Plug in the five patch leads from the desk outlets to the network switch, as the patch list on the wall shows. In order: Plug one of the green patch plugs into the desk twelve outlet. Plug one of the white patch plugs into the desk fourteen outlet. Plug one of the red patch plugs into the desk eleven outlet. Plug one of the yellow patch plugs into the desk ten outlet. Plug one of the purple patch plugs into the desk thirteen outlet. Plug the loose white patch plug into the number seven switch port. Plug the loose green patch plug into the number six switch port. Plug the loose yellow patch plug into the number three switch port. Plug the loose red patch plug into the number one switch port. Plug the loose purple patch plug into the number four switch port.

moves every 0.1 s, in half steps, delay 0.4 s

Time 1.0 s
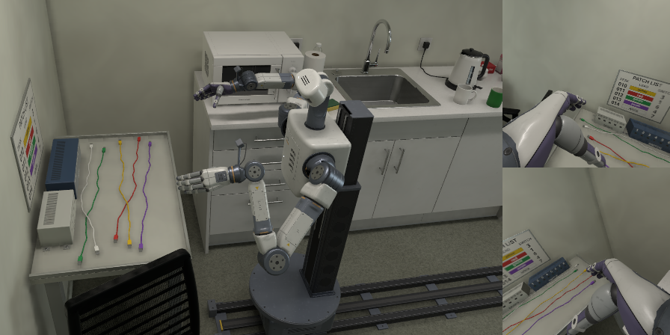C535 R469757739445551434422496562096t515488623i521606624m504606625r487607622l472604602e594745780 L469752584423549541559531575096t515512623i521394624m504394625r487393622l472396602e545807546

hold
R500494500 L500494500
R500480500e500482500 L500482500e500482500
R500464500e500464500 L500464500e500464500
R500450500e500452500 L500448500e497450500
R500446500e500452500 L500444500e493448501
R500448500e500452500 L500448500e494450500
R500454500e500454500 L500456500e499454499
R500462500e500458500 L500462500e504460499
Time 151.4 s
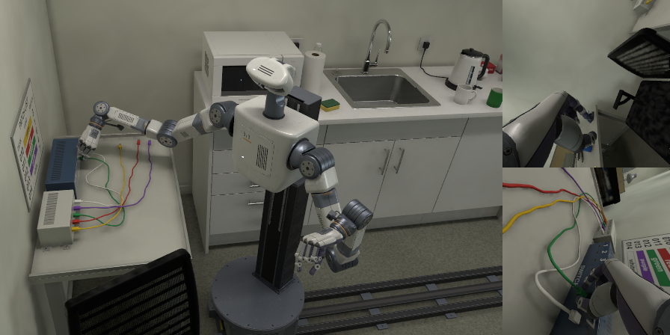C535 R340811689447584489520500402008t517530624i518561625m507545563r490543556l478542551e434781701 L562757490477578443591539516015t515474624i515431625m506456574r490459566l478461559e605801549

R511504503501496501500m500500503l500499503
R518508504500496500500m500500502r500500504l500500502
R521508504m500500502r500500502l500500502
R516506504r500500502l501499502
Rm500500502l501500502
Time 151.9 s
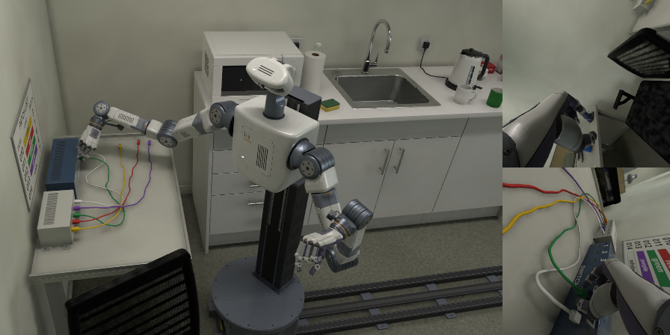C535 R340812690446584489521500402011t516528624i516565625m507543570r490541561l479539555e434781701 L562757490477578443591539516015t515474624i515431625m506456574r490459566l478461559e605801549

Rm500501502r500500502l500500502
hold
Rl500500501
hold
hold
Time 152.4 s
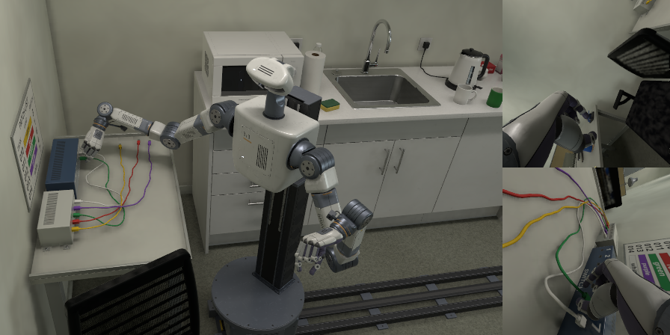C535 R344813690447584488522500403011t515528624i516566625m507543572r490541565l479539558e437784702 L562757490477578443591539516015t515474624i515431625m506456574r490459566l478461559e605801549

R501500501
hold
hold
hold
Rt500503501i500495500
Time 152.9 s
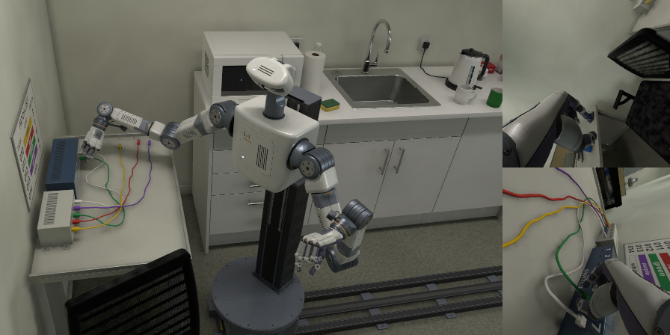C535 R344813690447584488522500403012t515528624i516566625m507543574r490541566l478539560e437784702 L562757490477578443591539516015t515474624i515431625m506456574r490459566l478461559e605801549

hold
Rt500504500i500495500
Rt499506500i500495500
Ri500495500
Rt500505500i501494500
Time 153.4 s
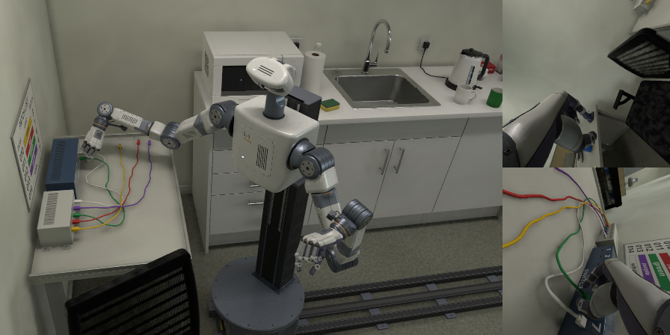C535 R344813691447584488522500403009t515529624i516564626m507543574r490541566l478539560e437784702 L562757490477578443591539516015t515474624i515431625m506456574r490459566l478461559e605801549

Rt500505500i501494500
R500498500t500501500i501494500
Rt501507498i501494498
R496498499t501515495i502486495m500500497r500500497l501501498
R492498500t502522493i503481492
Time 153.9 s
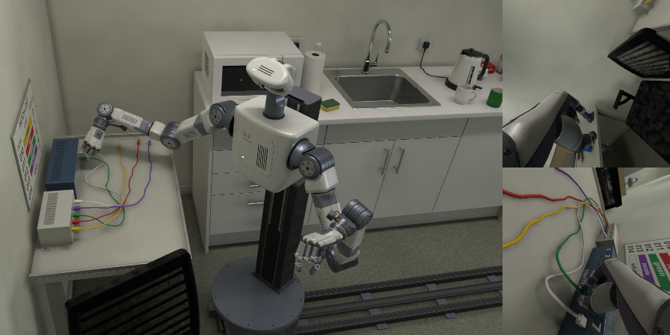C535 R344813691447584488522500403000t515535625i516556626m507543574r490541566l478539560e437784702 L562757490477578443591539516015t515474624i515431625m506456574r490459566l478461559e605801549

R484496499t502523492i503481492m500500497r500500497l501500497
R479498499t502527490i504478490m500500497r500500497l500500498
R476500496t501529489i503476489m500500497r500500497l500500498
R476500496i503474488m500500497r500500497l500500498
R474498495m500500497r500500497l501501498
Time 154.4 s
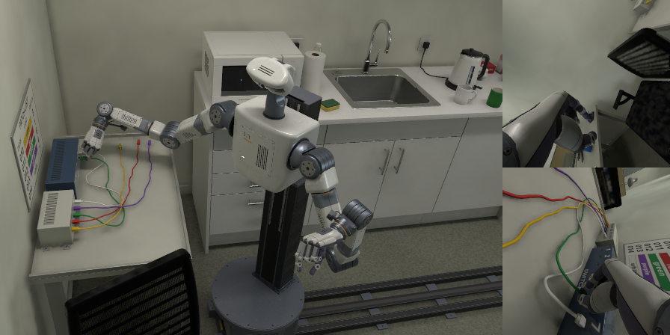C535 R344812691447584488522500403000t516535625i518551626m507544571r490541564l479540558e437784702 L562757490477578443591539516015t515474624i515431625m506456574r490459566l478461559e605801549

R473500496m500500497l501501498
R475500497t500527489m500500497r500501497l500501498
R477500497
R486500497m500501498l500500498
R494502500r499501498l500501498
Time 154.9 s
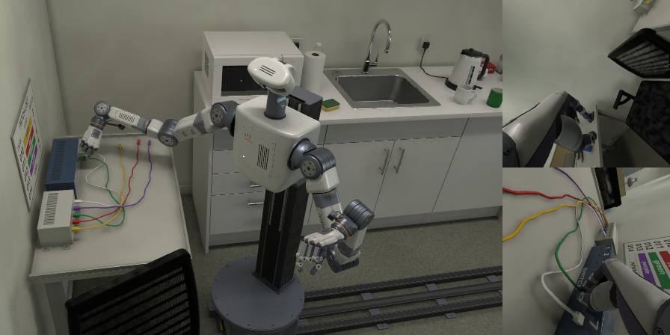C535 R342812690448585488523500403000t518538625i517554626m507544567r490541560l479540554e434781701 L563757490476578443591539516015t515474624i515431625m506456574r490459566l478461559e605801549

R503502500
R507500501
R506500500500500500500
hold
R503500500
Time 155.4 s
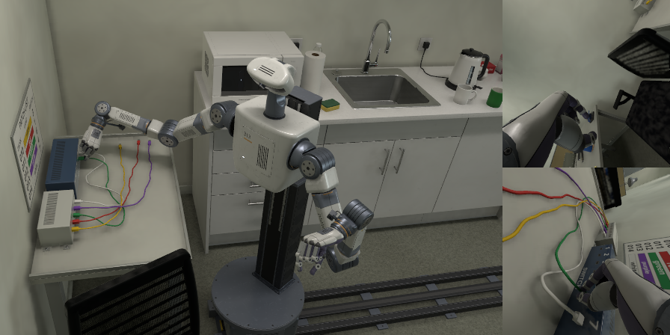C535 R342812690447584488523500403000t518538625i517554626m507545563r490542557l478541551e435781702 L562757490477578443591539516015t515474624i515431625m506456574r490459566l478461559e605801549

hold
hold
Rm500500499r500501500
Rt501522491i504479491m500500501r500501501l500500501
Rt500506496i501495497m500499505r500499504l501498503
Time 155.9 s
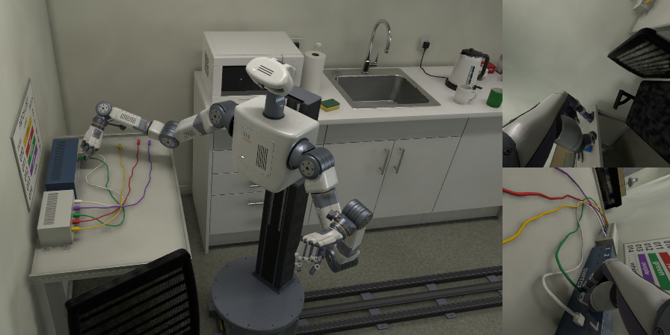C535 R343812690447584488523500403000t516538625i517553626m507545563r490542556l478542551e436783702 L562757490477578443591539516015t515474624i515431625m506456574r490459566l478461559e605801549

Rt499492499i499510499m499501508r500498508l501497505
Rt500488499i499514499m499499509r500499505l500498504
Rt500487500i499515499r500500503l500499503
R500500500t500492500i499509500m500499504r500500502
Rt500498500i500502500l501500502
